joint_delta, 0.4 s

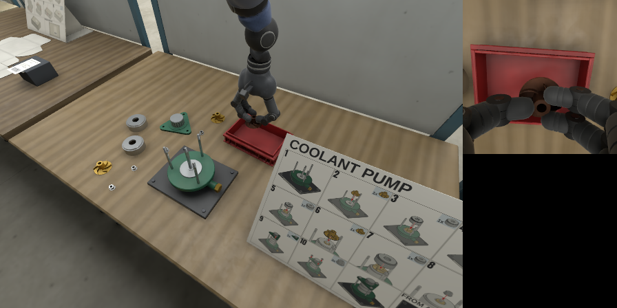R joints 39 116 -83 84 -50 23 54, 181 -1055 103, 1 0 -100, 97 25 1, 8, tips 0 -18 158, 15 13 160, -15 13 160. Torso joints 744. Base. Camera -193 -654 590, 49 -40 -77, -65 -76 -2

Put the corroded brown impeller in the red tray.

R511472443476548497502492t500502499i500498499m500498499
